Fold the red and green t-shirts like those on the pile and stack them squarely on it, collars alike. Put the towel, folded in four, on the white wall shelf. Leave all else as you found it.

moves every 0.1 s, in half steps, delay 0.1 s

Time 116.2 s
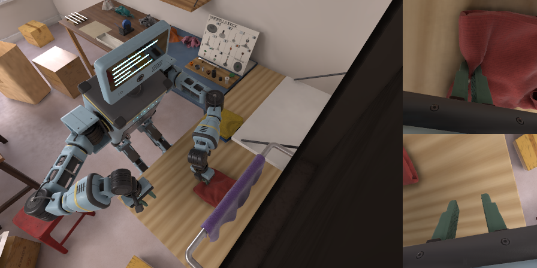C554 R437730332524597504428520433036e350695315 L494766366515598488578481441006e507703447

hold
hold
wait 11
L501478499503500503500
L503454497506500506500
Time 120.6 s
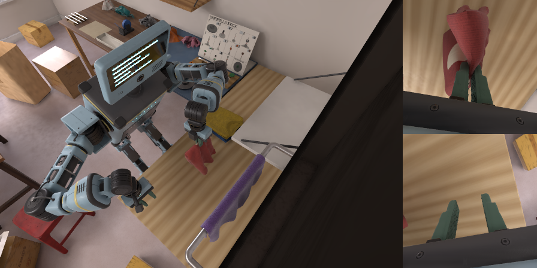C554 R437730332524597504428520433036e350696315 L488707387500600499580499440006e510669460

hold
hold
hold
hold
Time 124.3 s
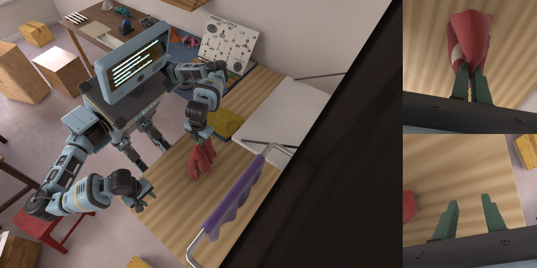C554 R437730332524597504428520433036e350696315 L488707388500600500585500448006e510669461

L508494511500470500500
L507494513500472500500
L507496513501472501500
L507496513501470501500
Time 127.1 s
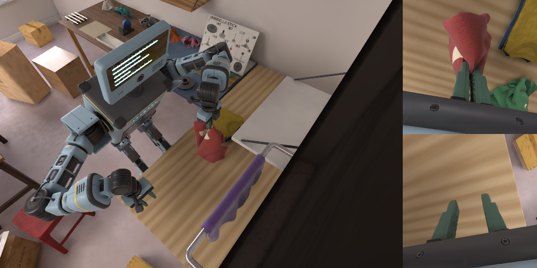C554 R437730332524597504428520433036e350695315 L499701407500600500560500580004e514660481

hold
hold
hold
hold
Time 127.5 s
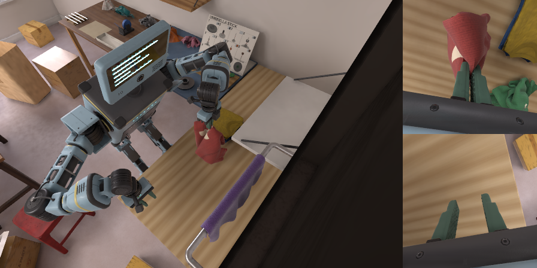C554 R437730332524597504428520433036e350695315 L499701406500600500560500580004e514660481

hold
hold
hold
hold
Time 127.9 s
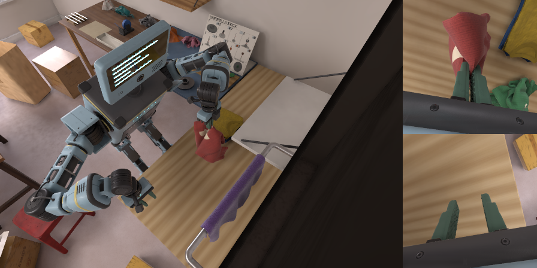C554 R437730332524597504428520433036e350695315 L499701406500600500560500580004e514660481

hold
hold
hold
hold
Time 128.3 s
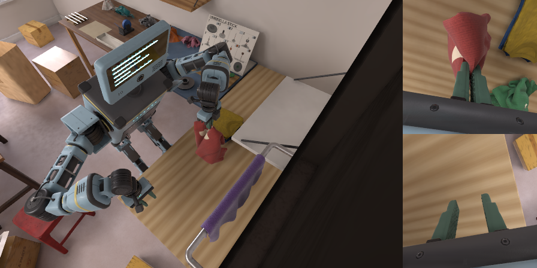C554 R437730332524597504428520433036e350695315 L499701406500600500560500580004e514660481

hold
hold
hold
hold
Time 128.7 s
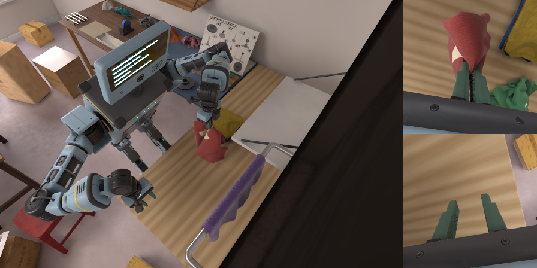C554 R437730332524597504428520433036e350695315 L499701406500600500560500580004e514660481

hold
hold
hold
hold
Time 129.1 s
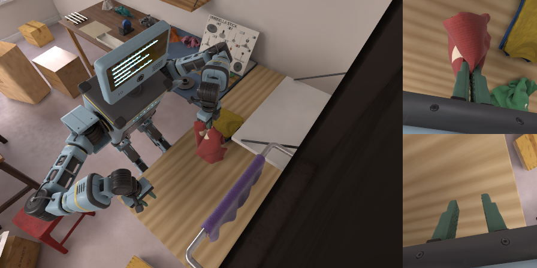C554 R437730332524597504428520433036e350695315 L499701406500600500560500580004e514660481

L499500499500488500500
L499500496497480500500
L497500494497476500500
L497500494499476499500
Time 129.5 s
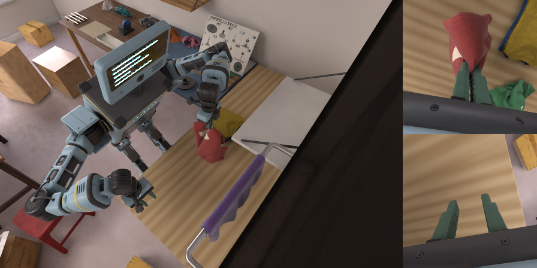C554 R437730332524597504428520433036e350695315 L499701406500600500554501584004e514659481

L497502494497476497500
L497502494497476497500
L499502496497476500500
L499502496497478500500
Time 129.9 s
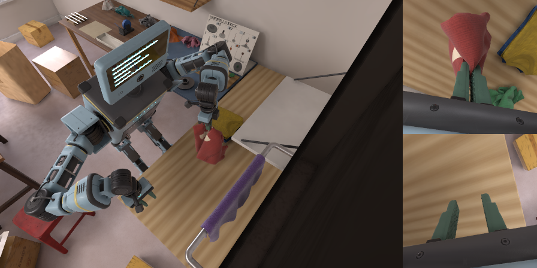C554 R437730332524597504428520433036e350695315 L499702405502600498538501593004e513658481

L499502496499478499500
L499502493499476499500
L499502493497476497500
L500502494497476497500
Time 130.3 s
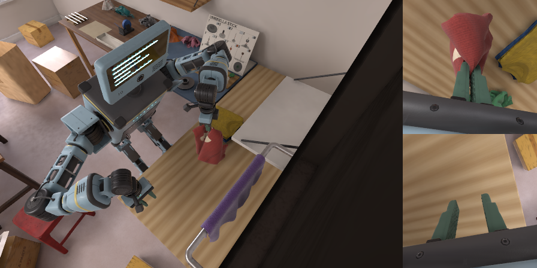C554 R437730332524597504428520433036e350695315 L498702404502600497524502597004e513657480

L500502494497476500500
L500504494497478500500e493488499
L500504494499478499500
L500502494499476499500
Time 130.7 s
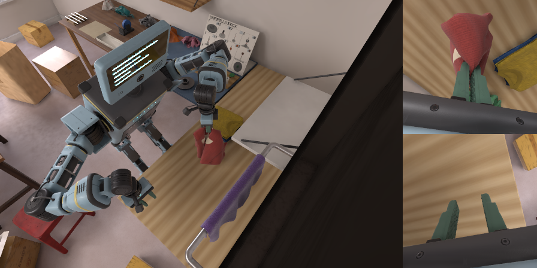C554 R437730332524597504428520433036e350695315 L498703402504600495504504600004e512656480

L500504494497476497500
L501504493496478499500e503508494
L503504492496478499500e509518494
L506506492496476499500e507514496
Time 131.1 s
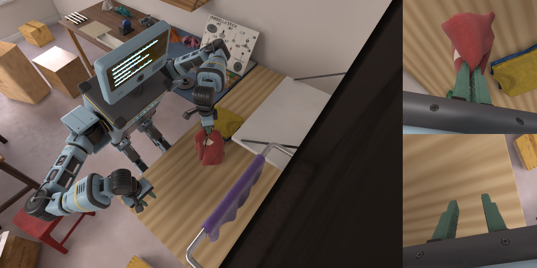C554 R437730332524597504428520433036e350695315 L498704401507600494487507599004e511655479

L507506490494476497500
L509508489494478497500
L511508486493478499500
L513508485493478499500
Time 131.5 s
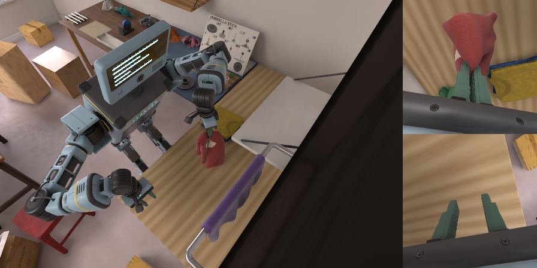C554 R437730332524597504428520433036e350695315 L500705399510599492470510595004e512657478

L516510485494478497500
L517510483494478497500
L519510482493476499500
L520510480493476499500
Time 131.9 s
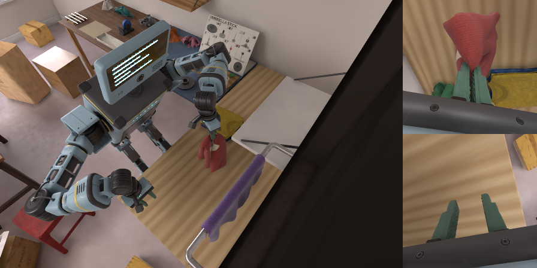C554 R437730332524597504428520433036e350695315 L503707395513599489455515588004e512657477

L520512480494478497500
L519512482494480497500
L511506489496488499500
hold
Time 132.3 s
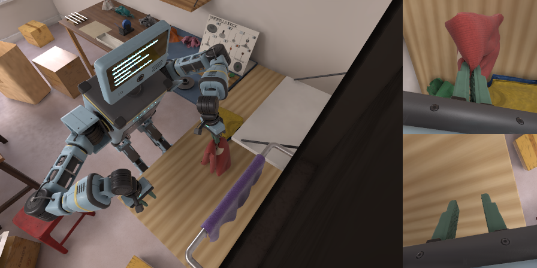C554 R437730332524597504428520433036e350695315 L507710391516598487441520579004e512658474

L500500500500498500500
hold
hold
hold
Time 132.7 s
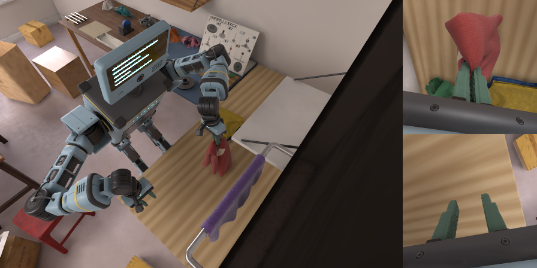C554 R437730332524597504428520433036e350695315 L508710391517598487440520577004e511658474

hold
hold
hold
hold
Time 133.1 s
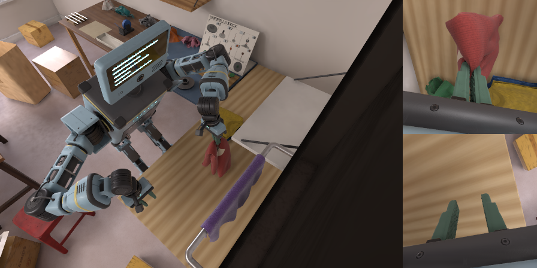C554 R437730332524597504428520433036e350695315 L508710391516598487440520577004e511658474

hold
hold
hold
hold
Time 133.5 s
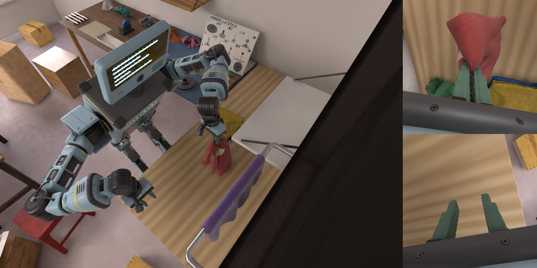C554 R437730332524597504428520433036e350695315 L508710391516598487440520577004e511658474

hold
hold
hold
hold
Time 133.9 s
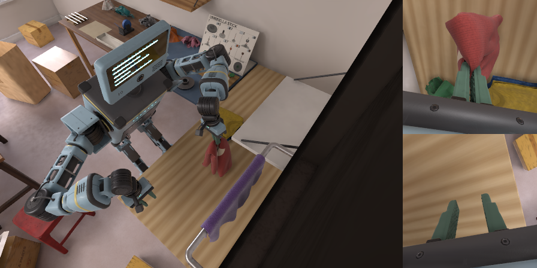C554 R437730332524597504428520433036e350695315 L508710391516598487440520577004e511658474

hold
hold
hold
hold
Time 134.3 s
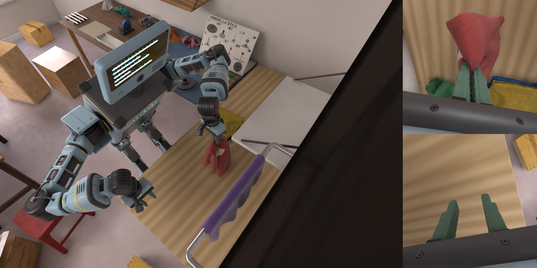C554 R437730332524597504428520433036e350695315 L508710391516598487440520577004e511658474

hold
hold
hold
hold
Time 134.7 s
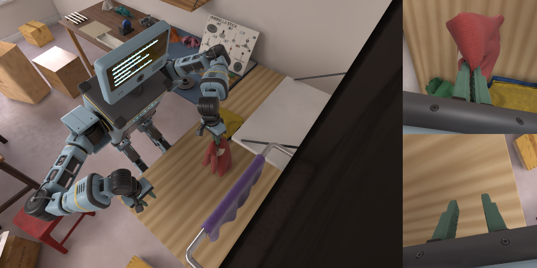C554 R437730332524597504428520433036e350695315 L508710391516598487440520577004e511658474

hold
hold
hold
hold
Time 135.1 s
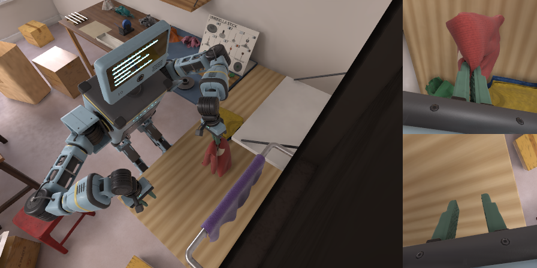C554 R437730332524597504428520433036e350695315 L508710391516598487440520577004e511658474

hold
L489512508
L476526518
L471534522
L473534524501500501500
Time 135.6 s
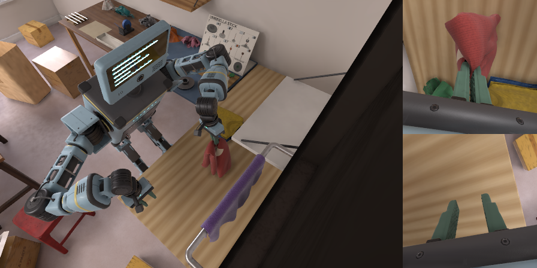C554 R437730332524597504428520433036e350695315 L505713393517598487440520577004e512659475

L471536522
L473536521e503500509
L474536520
L474534520500502500500
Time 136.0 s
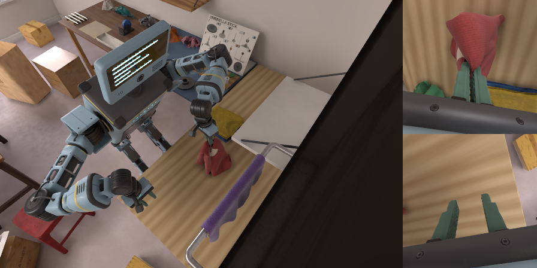C554 R437730332524597504428520433036e350695315 L499721397516598488440520577004e513660478

L476536521
L477536520501502501500
L477538520
L477538520
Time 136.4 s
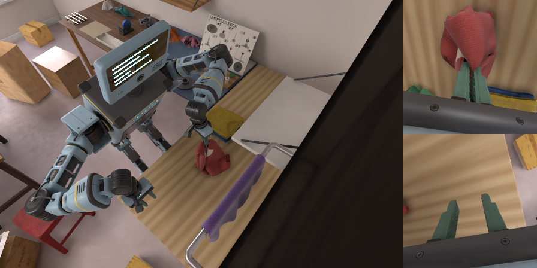C554 R437730332524597504428520433036e350695315 L494728402516598488441519578004e515662479

L479538521501500501500
L479538521501502501500
L476538521
L476538521
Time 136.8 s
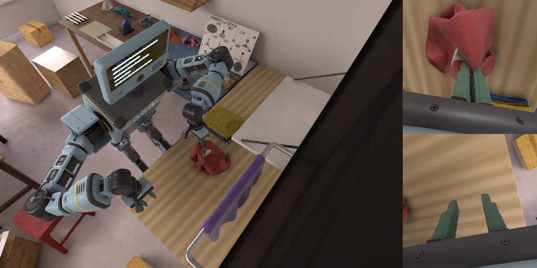C554 R437730332524597504428520433036e350695315 L489737406515598489441518579004e516665479

L477538522500502500500
L479538521501502501500e500506494
L479536521e501512493
L477534520503502500500e523566500
